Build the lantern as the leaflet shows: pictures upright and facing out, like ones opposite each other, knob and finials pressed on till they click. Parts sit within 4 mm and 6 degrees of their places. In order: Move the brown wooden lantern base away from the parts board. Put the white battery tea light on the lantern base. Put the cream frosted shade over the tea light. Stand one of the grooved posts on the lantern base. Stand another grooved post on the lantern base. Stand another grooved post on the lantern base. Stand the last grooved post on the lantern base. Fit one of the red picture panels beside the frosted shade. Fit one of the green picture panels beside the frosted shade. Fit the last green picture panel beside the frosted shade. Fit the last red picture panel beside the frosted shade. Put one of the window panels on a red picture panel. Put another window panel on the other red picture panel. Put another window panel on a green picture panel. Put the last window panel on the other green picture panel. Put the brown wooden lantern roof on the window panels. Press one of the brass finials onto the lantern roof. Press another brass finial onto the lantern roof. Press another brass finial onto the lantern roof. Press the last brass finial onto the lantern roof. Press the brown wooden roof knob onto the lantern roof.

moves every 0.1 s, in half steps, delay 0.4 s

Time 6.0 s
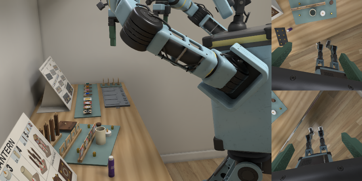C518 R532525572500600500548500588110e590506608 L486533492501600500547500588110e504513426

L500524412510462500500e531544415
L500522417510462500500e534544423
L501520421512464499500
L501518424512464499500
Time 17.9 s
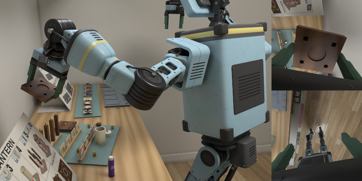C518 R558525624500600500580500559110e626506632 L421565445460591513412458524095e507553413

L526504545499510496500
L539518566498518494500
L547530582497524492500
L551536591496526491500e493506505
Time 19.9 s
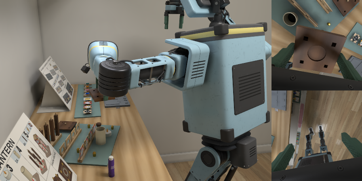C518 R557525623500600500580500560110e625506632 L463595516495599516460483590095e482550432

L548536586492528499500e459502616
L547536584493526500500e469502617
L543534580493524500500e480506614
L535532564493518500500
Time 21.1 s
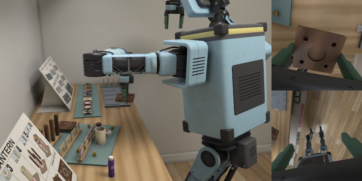C518 R557525623500600500580500560110e625506632 L488615559502600500508499600095e460552487

L503520500
L504534499
L504544499500502500500
L502554499501502502500
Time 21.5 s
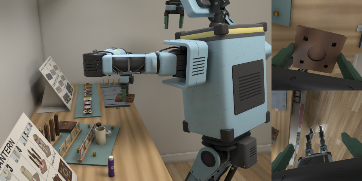C518 R557525623500600500580500560110e625506632 L488615559502600501509499600095e460552487

L502564499
L501568502
L500568500e504522512
L500556500
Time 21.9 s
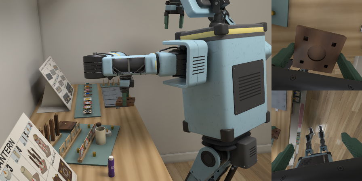C518 R557525623500600500580500560110e625506632 L489622559502600501510499600095e460555488

L500538500500500500500
L500524500
L500516500
L500514500
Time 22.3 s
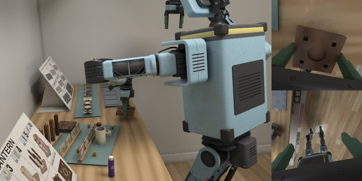C518 R557525623500600500580500560110e625506632 L489638559501600501510499600095e461561490

L500512500
L500508500
hold
hold
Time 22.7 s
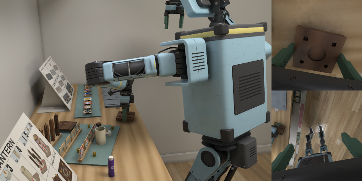C518 R557525623500600500580500560110e625506632 L489644559501600501510499599095e462564491

L500504500501500502515
hold
hold
hold
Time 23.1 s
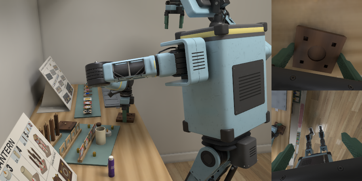C518 R558525623500600500580500560110e625506632 L489645559502600500510500599095e462564491

hold
hold
hold
hold
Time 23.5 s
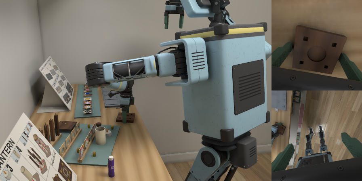C518 R558525623500600500580500560110e625506632 L489645559501600500510500599110e462564491

L497500500
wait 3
L500472500
L499446496500502500460
L489446471500512500460
L478462444500524500460
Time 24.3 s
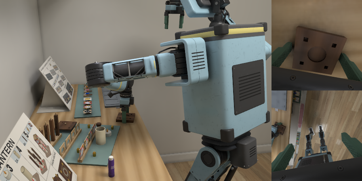C518 R557525623500600500580500560110e625506632 L489645559501600501510499599110e462564491

L472474432500532500461
L472480432498536501500
L475484437498536501500
L478486440497536500500
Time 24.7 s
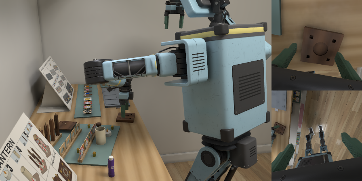C518 R558525623500600500580500560110e625506632 L487636555501600501516499599081e461561486

L478486440497538500500
L476486441500538500500
L476486441500536500500
L476488441498536501500
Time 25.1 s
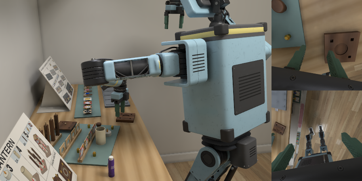C518 R558525623500600500580500560110e625506632 L480631539501600500545500589050e464556466

L475490440498536501500
L474492438500538500500
L472498432500538500500
L471508430500534500500
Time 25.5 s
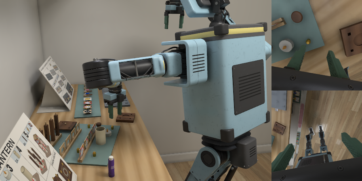C518 R557525623500600500580500560110e625506632 L476628528501600500566500575050e467554455

L479526449500522500500
L489536474498512501500
L496526491
L499510498
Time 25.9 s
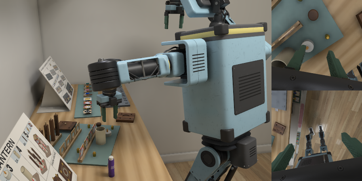C518 R558525623500600500580500560110e625506632 L470627513500600500584500554050e475551441

hold
hold
L501504502
L502512503
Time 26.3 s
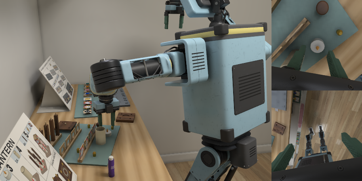C518 R557525623500600500580500560110e625506632 L468633508500600500588500547050e478550436

L502520503
L501528502503500500500
L500532500
L499530498500500500500
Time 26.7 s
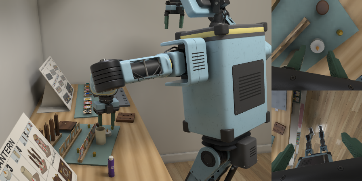C518 R558525623500600500580500560110e625506632 L468633508500600500588500547050e478550437

L498520501
hold
L502502499
L502502499500500500460
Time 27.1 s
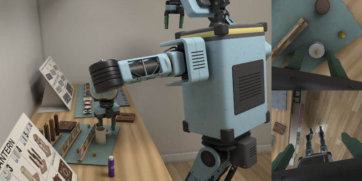C518 R558525623500600500580500560110e625506632 L468640508500600500588500547050e477551438

L500502500500500500460
L498500501500500500460
hold
L500500500
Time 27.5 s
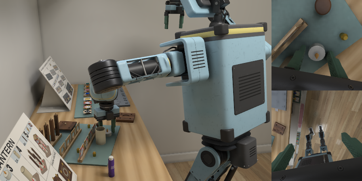C518 R558525623500600500580500560110e625506632 L468641508500600500588500547041e476552439

hold
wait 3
L500482500
L502464503
L512458528
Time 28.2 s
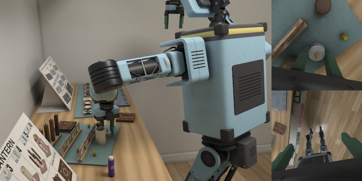C518 R558525623500600500580500560110e625506632 L468642508500600500588500547035e476552439

L523460557500498500500
L532470580
L536484594500498500500e453514586
L537492599500496500500e453510604
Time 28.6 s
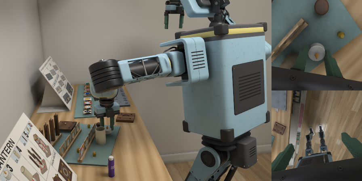C518 R557525623500600500580500560110e625506632 L469637509500600500588500547035e477551438

L537494599500496500500e458506607
L541498598500496500500
L540498599
L538504596500498500500
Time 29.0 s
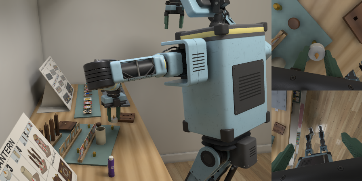C518 R557525623500600500580500560110e625505632 L476631530500600500587500549035e467554456

L533514586500498500500
L523528557
L511536526
L502526506
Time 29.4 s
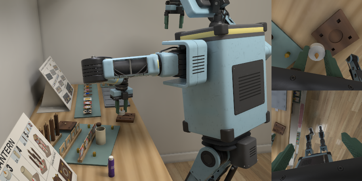C518 R558525623500600500580500560110e625506632 L485631551500600499586501551035e461556481

L500510500
hold
L500500500
L500500500
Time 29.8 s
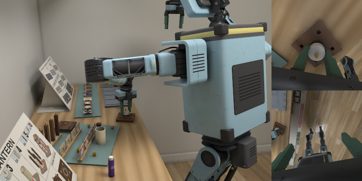C518 R558525623500600500580500560110e625506632 L489637559500600499586500552035e461560490

L500504500
L501510502499500498500
L501512502
L500510500
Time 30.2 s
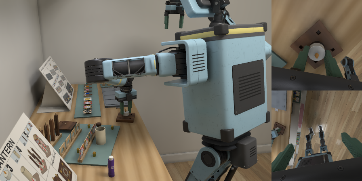C518 R558525623500600500580500560110e625506632 L489638559500600500586500552035e461560491

L500510500
L500508500
hold
L500502500
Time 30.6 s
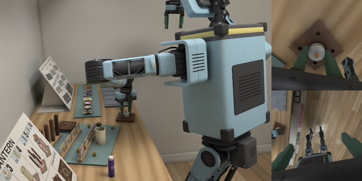C518 R557525623500600500580500560110e625506632 L489640560501600499586500552035e461561491

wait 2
L500502500500500500512
hold
L500500500
hold
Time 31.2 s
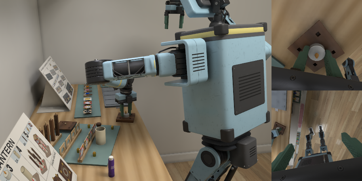C518 R558525623500600500580500560110e625506632 L489641560500600499586500552035e461562491

hold
hold
L500486500
L500468500e499480496
L499456498e498474494
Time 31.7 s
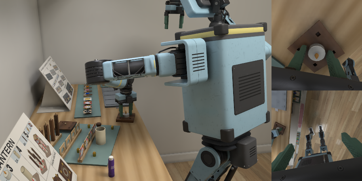C518 R558525623500600500580500560110e625506632 L489641560500600499586500552047e461562491

L498452494500500500510
L490462465500498500500
L474468435
L467478411500496500500
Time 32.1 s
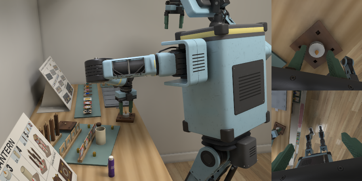C518 R558525623500600500580500560110e625506632 L489636560500600500586500552047e461560491

L463486401
L462490400499496498500
L462490400499496498500
L462488400500496500500
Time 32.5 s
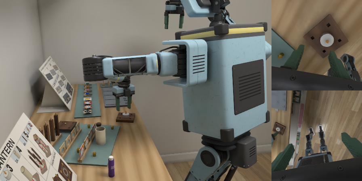C518 R558525623500600500580500560110e625506632 L485628550500600500585500553057e461556481

L462488400500496500500
L463488399500494500500
L462490400e566492410
L463490401498496501500e569496420
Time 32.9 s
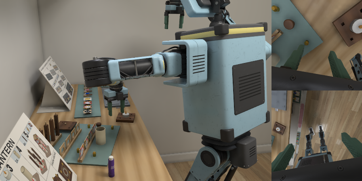C518 R557525623500600500580500560110e625506632 L476625528500600500583500555057e467553456

L466494409500496500500
L474504431
R500500500 L484514455
L491512480
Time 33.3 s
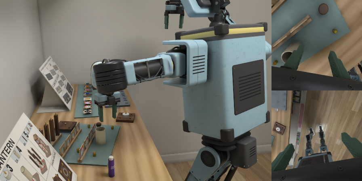C518 R558525623500600500580500560110e625506632 L468623506500600500582500558057e480550434

L497504495498498501500
hold
hold
L498506494
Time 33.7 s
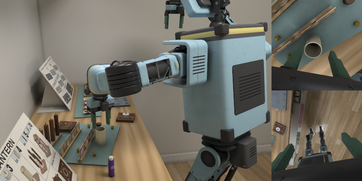C518 R558525623500600500580500560110e625506632 L463624492500600501581499559057e492549423

L496512491
L497522492
L499532498
L498536501
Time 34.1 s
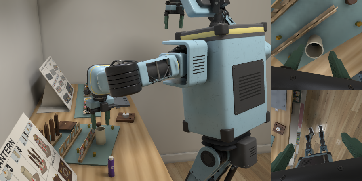C518 R558525623500600500580500560110e625506632 L463624492500600500580500560057e491549423

L498534501
L500522500
L500510500
hold
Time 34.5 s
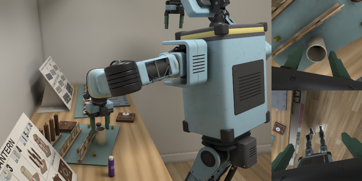C518 R558525623500600500580500560110e625506632 L462631491500600500580500560057e490549424

hold
L500500500500500500460
L500500500500500500460
L500500500500500500460
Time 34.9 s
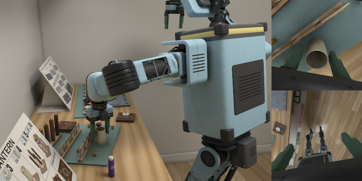C518 R558525623500600500580500560110e625506632 L462634491500600500580500560057e489549425

L500500500500500500490
L500500500500500500490
L500500500500500500490
hold
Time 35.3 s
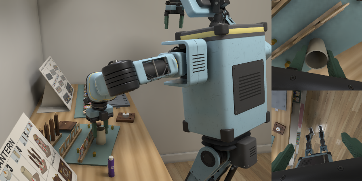C518 R558525623500600500580500560110e625506632 L462634491500600500580500560043e489549425

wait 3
L502482499
L503466505500502500500e510504490
L512464531500504500500e493510505
L521472558500508500500
L529480580500512500500
L533486589500516500500
L535488592500518500500
